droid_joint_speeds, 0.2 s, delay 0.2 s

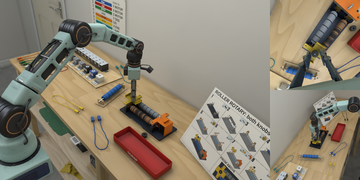R joints -15 55 -7 67 7 59 45, 649 124 98, 0 0 -100, -62 -79 -1, 37. Torso joints 435. Base. Camera -72 -739 888, 54 63 -56, 77 -64 2

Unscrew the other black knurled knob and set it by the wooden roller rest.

[-0.25, 0.05, -0.45, 0.00, 0.39, 0.06, 1.87, 0.73, 0.000, 0.000, 0.000, 0.00]
